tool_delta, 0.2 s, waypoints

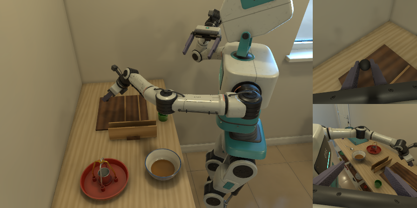R 206 537 1119, -45 50 -75, -82 10 56, 128. L -280 792 1094, -61 74 29, 43 0 90, 33. Base. Camera 930, 0 61 79, 100 0 0

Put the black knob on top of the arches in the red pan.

R500500500500500500500 L500458471511499488490 B500500500
